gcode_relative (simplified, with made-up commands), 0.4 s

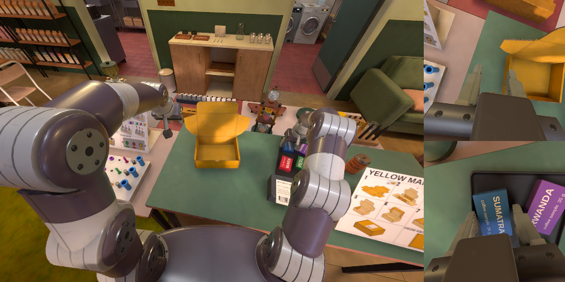R 561 -413 26, 20 -4 -98, -20 -98 0, 59. L 506 149 256, 53 -3 -85, -3 -100 1, 40. Base. Head 0 49. Camera 21 -1 679, 66 0 -75, 0 -100 0

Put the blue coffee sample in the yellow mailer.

T1 G91 G1 X0.5 Y0.9 Z-0.6 A-0.2 B-0.3 C-0.4 S52.9
